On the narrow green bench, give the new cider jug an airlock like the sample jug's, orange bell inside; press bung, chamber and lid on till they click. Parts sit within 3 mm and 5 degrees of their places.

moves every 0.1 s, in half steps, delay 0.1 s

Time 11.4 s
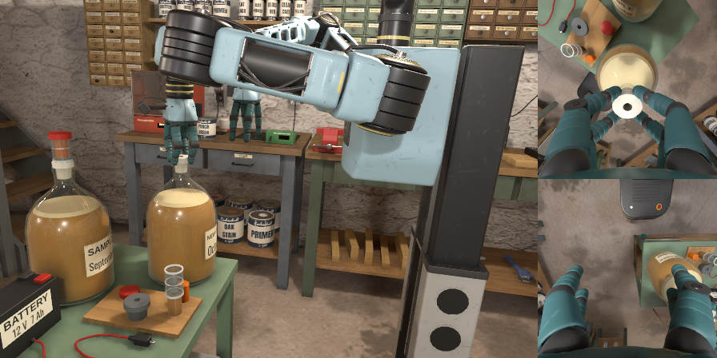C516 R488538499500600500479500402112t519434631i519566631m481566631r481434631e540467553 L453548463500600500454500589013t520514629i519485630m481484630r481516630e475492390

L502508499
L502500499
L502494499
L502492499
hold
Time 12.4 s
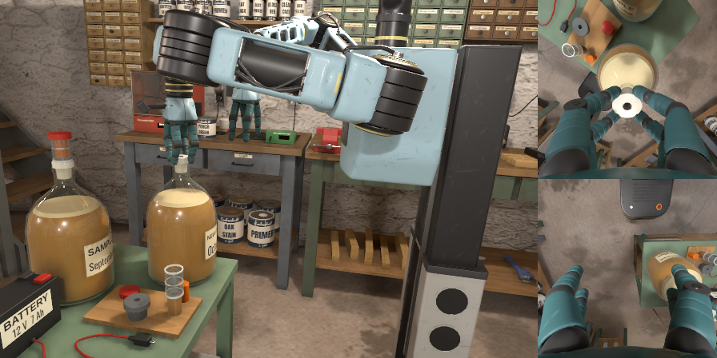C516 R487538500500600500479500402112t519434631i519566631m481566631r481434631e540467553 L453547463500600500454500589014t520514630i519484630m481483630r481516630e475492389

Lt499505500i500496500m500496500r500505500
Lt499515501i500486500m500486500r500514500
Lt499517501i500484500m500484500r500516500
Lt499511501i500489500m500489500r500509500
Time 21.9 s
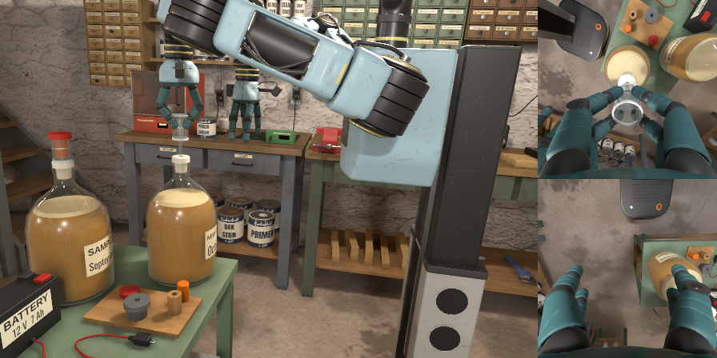C516 R487538500500600500479500402112t519434631i519566631m481566631r481434631e540467553 L453529463500600501402500478009t520513629i519487630m481488630r481513630e478481390

L504538498
L504536498
L501532497
L501528497
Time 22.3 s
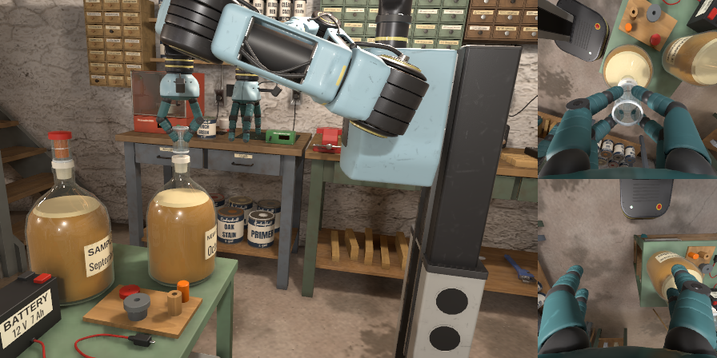C516 R487538500500600500479500402112t519434631i519566631m481566631r481434631e540467553 L453536463500600501402500478009t520513629i519487630m481488630r481513630e477484389

L503524496i501519491m501517492r501480490
L504526498t498488495i501522488m501520490r501477487
L501526497t499485494i500525487m500523488r500475487
Lt499483492i500527485m500525486r500473485
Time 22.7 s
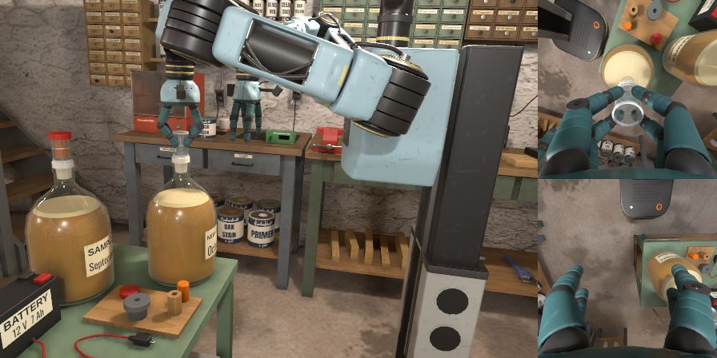C516 R488538500500600500479500402112t519434631i519566631m481566631r481434631e540467553 L453538463499600502403500478009t519513629i519488629m481488629r481513630e477485389

L501522497
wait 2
L501514497
L501506497
L501498497
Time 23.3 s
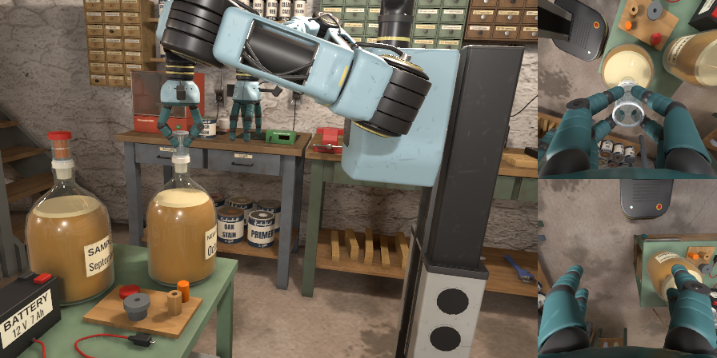C516 R488538500500600500479500402112t519434631i519566631m481566631r481434631e540467553 L453538463499600501402500478007t520512629i519488629m481489629r481513629e477485389

L501494497
L501492497
hold
hold
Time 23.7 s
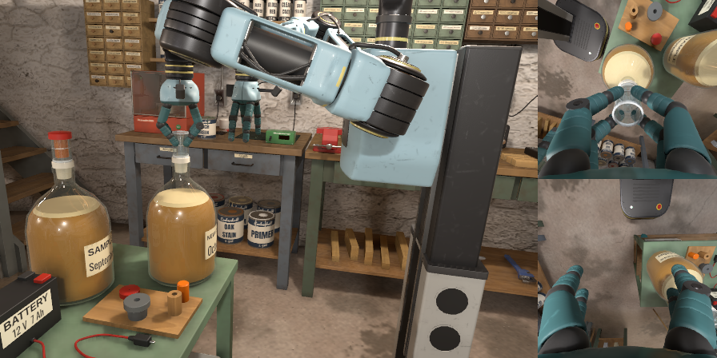C516 R487538500500600500479500402112t519434631i519566631m481566631r481434631e540468553 L453538463500600501402500478008t520512629i519488630m481488629r481513629e477485389

L503498496t499488495i500521490m500519490r500479490
L503502496t500496498i500507497m500507497r500493497
Lt500501500i500499500m500499500r500501500
Lt500503500i500497500m500497500r500503500
Lt500504500i500495500m500495500r500504500
Lt499516501i500484501m500484501r500515501
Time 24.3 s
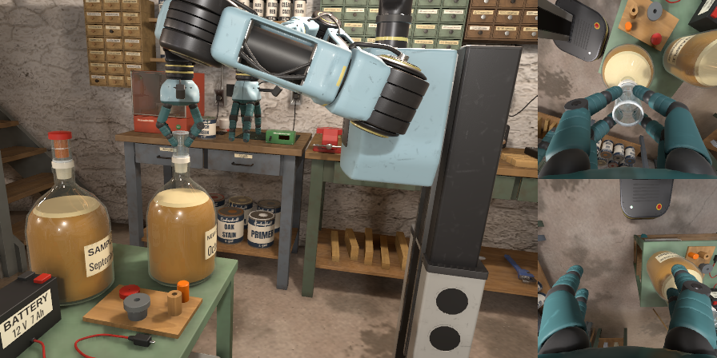C516 R488538500500600500479500402112t519434631i519566631m481566631r481434631e540467553 L453538463500600501402500478013t520515629i519485630m481486629r481515630e477485389

Lt499519502i500481501m500480502r500518501
Lt498514501
Lt499504500i500494500m500494500r500506500
Li500499500r500501500
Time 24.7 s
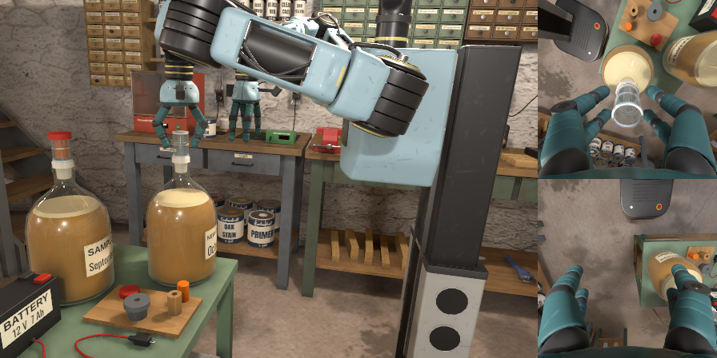C516 R487538500500600500479500402112t519434631i519566631m481566631r481434631e540467553 L453538463500600501402500478048t519532631i519468631m481468631r481532631e477485389

L503500496t500498500i500502500m500502500r500499500
hold
Lr500499500
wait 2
L502474499
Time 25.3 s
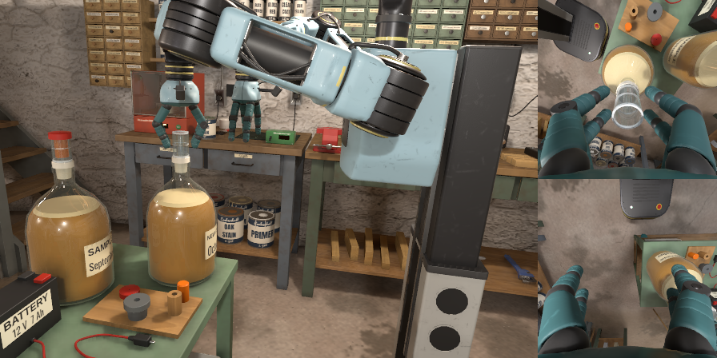C516 R487538500500600500479500402112t519434631i519566631m481566631r481434631e540467553 L453538462500600501402500478045t519530631i519469631m481469631r481531631e477485389

L501450497
L504428491498500501500
L507426478
L516444444503500501500
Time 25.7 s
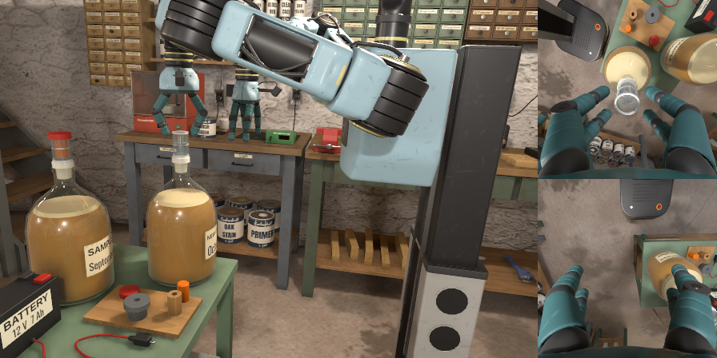C516 R487538500500600500479500402112t519434631i519566631m481566631r481434631e540467553 L453530462500600501402500478045t519530631i519469631m481470631r481531631e478482389

L522470409507500501500e512488399
L529496380513500502500e518502364
L532518372513500502500
L529552387514500501500
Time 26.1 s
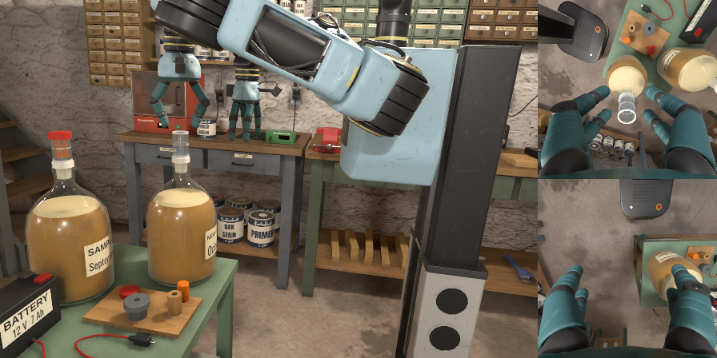C516 R487538500500600500479500402112t519434631i519566631m481566631r481434631e540467553 L456525447498600506403499478045t519530631i519470631m481470631r481531631e480479375

L524584413514500501500
L515612447514500501500
L508626473513500502500
L504632491513500502500
